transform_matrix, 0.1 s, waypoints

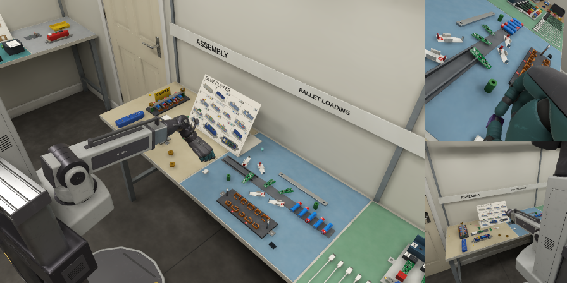R 612 -216 906, 19 -2 -98, -6 -100 1, 0, tips 18 36 104, 19 59 104, 6 35 82, -8 30 73, -18 31 66. Base. Camera -373 -975 2065, 61 45 -65, 59 -81 -1
matrix: 0.980 -0.059 0.188 0.612 -0.057 -0.998 -0.019 -0.216 0.189 0.008 -0.982 0.906; gripper: 0.000; thumb: 0.018 0.036 0.104; index: 0.019 0.059 0.104; middle: 0.006 0.035 0.082; ring: -0.008 0.030 0.073; little: -0.018 0.031 0.066
base: 0.000 0.000 0.000

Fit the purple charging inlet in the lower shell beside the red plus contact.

matrix: 0.983 -0.023 0.180 0.619 -0.023 -1.000 -0.003 -0.175 0.180 -0.001 -0.984 0.907; thumb: 0.018 0.037 0.103; index: 0.019 0.056 0.103; little: -0.017 0.031 0.067
base: 0.000 0.001 0.000
